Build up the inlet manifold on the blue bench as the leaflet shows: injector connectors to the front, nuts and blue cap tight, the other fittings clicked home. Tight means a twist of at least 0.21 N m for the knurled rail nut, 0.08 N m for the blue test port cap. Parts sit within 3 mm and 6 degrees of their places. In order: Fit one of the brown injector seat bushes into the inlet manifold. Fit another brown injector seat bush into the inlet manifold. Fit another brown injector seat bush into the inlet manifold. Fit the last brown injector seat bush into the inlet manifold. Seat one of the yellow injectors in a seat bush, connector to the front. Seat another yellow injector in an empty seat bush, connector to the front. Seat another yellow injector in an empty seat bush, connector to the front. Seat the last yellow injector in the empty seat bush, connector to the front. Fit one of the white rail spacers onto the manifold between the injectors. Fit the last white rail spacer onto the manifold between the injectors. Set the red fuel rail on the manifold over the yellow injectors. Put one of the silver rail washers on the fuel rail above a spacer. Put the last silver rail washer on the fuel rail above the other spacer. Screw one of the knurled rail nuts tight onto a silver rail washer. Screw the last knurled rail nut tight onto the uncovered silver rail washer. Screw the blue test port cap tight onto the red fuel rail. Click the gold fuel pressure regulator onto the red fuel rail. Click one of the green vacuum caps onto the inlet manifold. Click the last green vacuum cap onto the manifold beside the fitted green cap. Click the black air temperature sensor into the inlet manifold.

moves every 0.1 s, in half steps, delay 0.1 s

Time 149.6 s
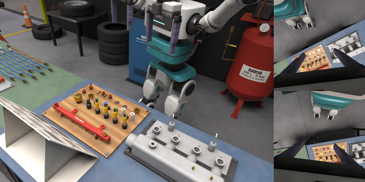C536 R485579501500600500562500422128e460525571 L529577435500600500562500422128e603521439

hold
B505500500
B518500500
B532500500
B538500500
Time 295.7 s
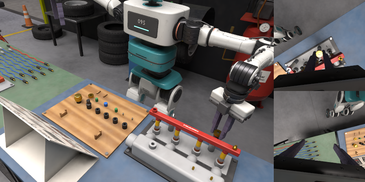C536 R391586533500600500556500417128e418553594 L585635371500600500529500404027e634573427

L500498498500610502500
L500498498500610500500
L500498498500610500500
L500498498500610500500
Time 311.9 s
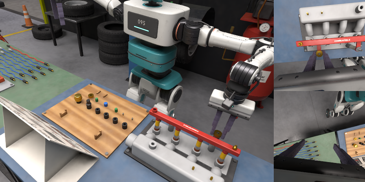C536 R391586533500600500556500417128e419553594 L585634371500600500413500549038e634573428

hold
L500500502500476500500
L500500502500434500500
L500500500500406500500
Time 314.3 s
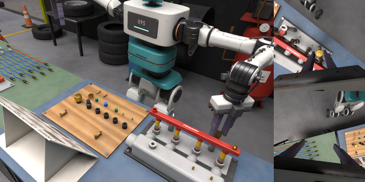C536 R391586533500600500556500417128e419553594 L585634371500600500588500548038e634573427

L500500500500396500500
L500502502500420500500
L500500500500462500500
hold
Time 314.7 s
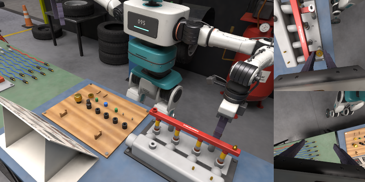C536 R391586533500600500556500417128e419553594 L585635371500600500550500587038e634573427

hold
L500500500500500500462
hold
hold
hold
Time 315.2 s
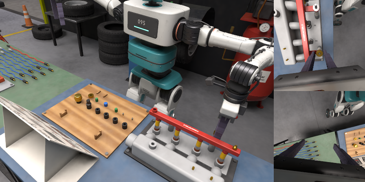C536 R391586533500600500556500417128e419553594 L585634371500600500548499588029e634573427

hold
hold
L498500498498526502500
L498500498498568502500
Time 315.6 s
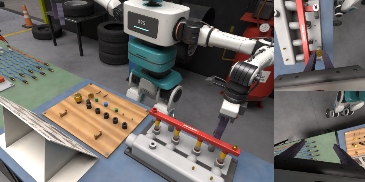C536 R391586533500600500556500417128e419553594 L585634371500600500561500579027e634573427

L498500498500596500500
L500500500500606500500
L500500500500608500500
L500500500500606500500
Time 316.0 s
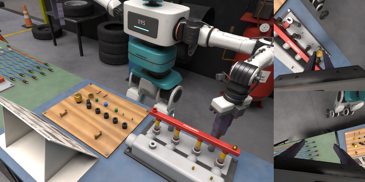C536 R391586533500600500556500417128e419553594 L585634371500600500598500522027e634573427

Re500498500 L500500500500606502500e500506500
L500500500500606502500
L500500500500606500500
L500500500500606500500
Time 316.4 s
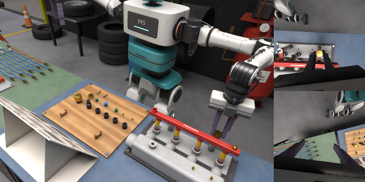C536 R391586533500600500556500417128e419552594 L585635371500600500583500445027e634573427

L500500500500608500500
L500498500500608500500
L502498500500606500500
L502498500500606500500
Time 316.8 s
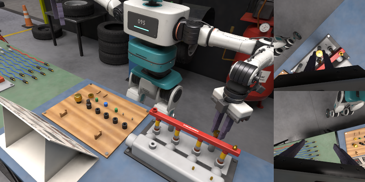C536 R391586533500600500556500417128e419552594 L585635371500600500517500401027e634573428

L502498498500606500500
L502498498500606500500
L502498498500606500500e502504498
L502498498500606500500
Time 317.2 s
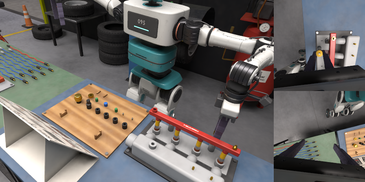C536 R391586533500600500556500417128e419552594 L585635371500600500432500426027e634573428

L502498498500608500500
L502498498500608500500
L502498498500582500500
L500498498500540500500
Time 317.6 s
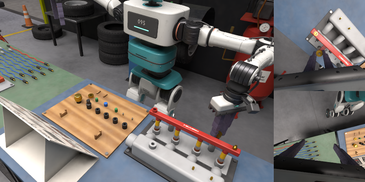C536 R391586533500600500556500417128e419552594 L585635371500600500402500480027e634573428

hold
L500498498
hold
L500498498500502500511
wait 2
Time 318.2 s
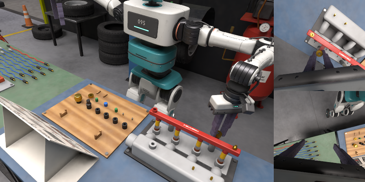C536 R391586533500600500556500417128e419552594 L585635371500600501401500485027e634573428

hold
L500500500500502500500
hold
hold
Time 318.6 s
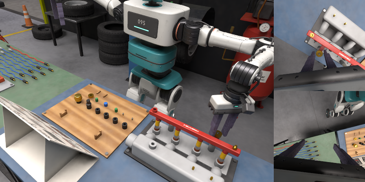C536 R391586533500600500556500417128e419552594 L585634371500600500401500486038e634573428

hold
L500476500500498500500
L498450502500494500500
L482434514500484500500
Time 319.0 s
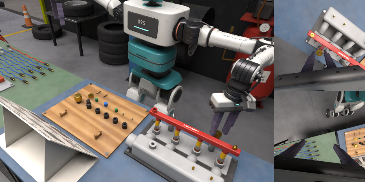C536 R391586533500600500556500417128e419552594 L585627371500600500402500482038e634573427

L465432527500472500506
L443460544500464500500
L426494559502462500500
L417514567502464500500
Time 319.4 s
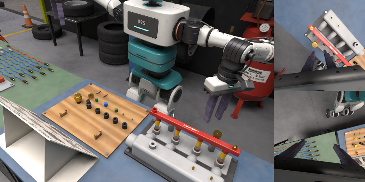C536 R391586533500600500556500417128e419552594 L573620380500600500408500460043e631573424

L415520567500464500500
L415522567500462500500
L415520567502462502500
Re500500500 L415520565502462502500e453498458
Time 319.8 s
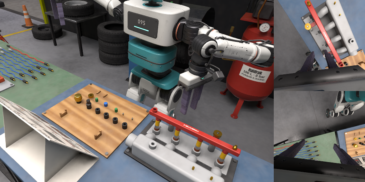C536 R391586533500600500556500417128e419552594 L552625397500600500425500433044e624574417

L414522563502462502500
L412520562500462502500
L410522562502462502500
L409520556502462502500
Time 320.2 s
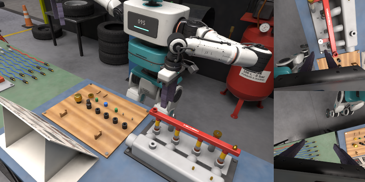C536 R391586533500600500556500417128e419552594 L533630410500600500447500415044e609574406

L408520552500462502500
L408520552500462500500e395502461
L406520551500462500500e390498470
L403520547500462502500
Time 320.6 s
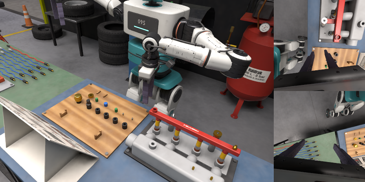C536 R391586533500600500556500417128e419552594 L512634421501600499474500404044e585574398

L403520545500462502500
L403520545500462502500
L403520545500464502500
L402520543500464502500
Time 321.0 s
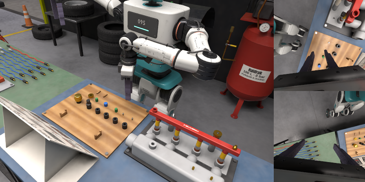C536 R391586533500600500556500417128e419552594 L493638430501600500498500400044e560577398

L404520543500462502500
L404520543500462502500e406502530
L402520543500462502500
L400518544500462502500
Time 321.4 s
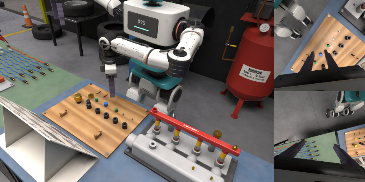C536 R391586533500600500556500417128e419552594 L472643440501600500527500404044e538578405

L402520543500464502500
L406518541498464502500
L413518537499466504500
L438524526499476504500
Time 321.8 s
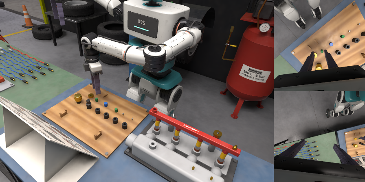C536 R390586533500600500556500417128e419552594 L452647449501600500552499414044e519581418

L464528513500488502500
L484518503500496502500
L496506499
hold
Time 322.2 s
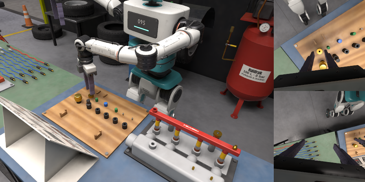C536 R391586533500600500556500417128e419552594 L447651451500600500556500417044e516583422

L500500500
L500502500
L500518500
L500536498
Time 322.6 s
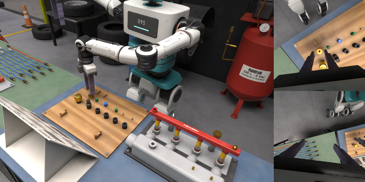C536 R391586533500600500556500417128e419552594 L447654451500600500556500417044e516584422

L500538498
L500530498
L500518500
Le498496500
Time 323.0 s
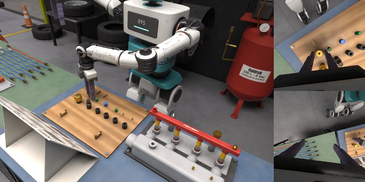C536 R391586533500600500556500417128e419552594 L447659451500600500556500417044e516587422

hold
L500498500500498500460
L500500500500498500460
L500500500500500500460
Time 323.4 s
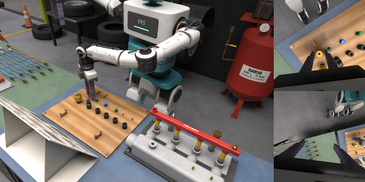C536 R391586533500600500556500417128e419552594 L447659451500600500557500418044e516586422

hold
hold
L500500500500500500470
hold
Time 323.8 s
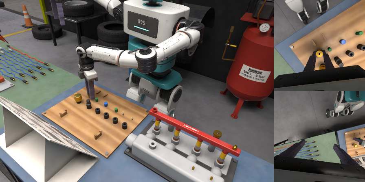C536 R391586533500600500556500417128e419552594 L447659451500600500557500418028e516586422

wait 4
L500476500500494500500
L504448497500484500500
L518424488500476500500
L537414481500468500500
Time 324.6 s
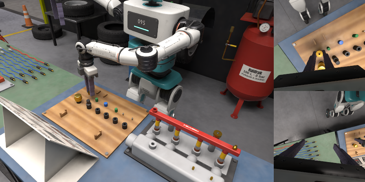C536 R390586533500600500556500417128e419552594 L448649450500600500565500424028e517582420

L561424468502464500500e550464452
L579444456502464498500e567472444
L590462450502464498500e579484444
L596474449500464498500e589490446
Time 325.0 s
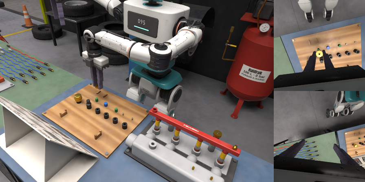C536 R391586533500600500556500417128e419552594 L464636441499600500583501445028e532576408

L596478447500464498500e591488454
L596478447502462498500
L596478447502462498500
L598478446502464498500
